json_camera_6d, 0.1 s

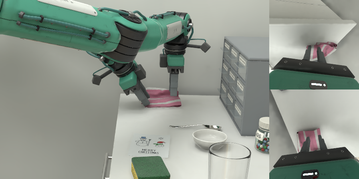R 120 1 1398, -1 94 34, 1 34 -94, 30. L 34 29 1397, 49 71 51, 2 -59 80, 22. Camera 440, 2 -96 -28
{"right": {"position": [0.120, 0.001, 1.398], "rotation": [1.000, 0.012, 0.011, 0.007, 0.337, -0.942], "gripper": 0.030}, "left": {"position": [0.034, 0.029, 1.397], "rotation": [-0.871, 0.385, 0.306, 0.020, -0.593, 0.805], "gripper": 0.022}}

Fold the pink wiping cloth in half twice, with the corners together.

{"right": {"position": [0.120, 0.001, 1.398], "rotation": [1.000, 0.012, 0.011, 0.007, 0.337, -0.942], "gripper": 0.030}, "left": {"position": [0.035, 0.030, 1.395], "rotation": [-0.871, 0.385, 0.306, 0.021, -0.593, 0.805], "gripper": 0.022}}
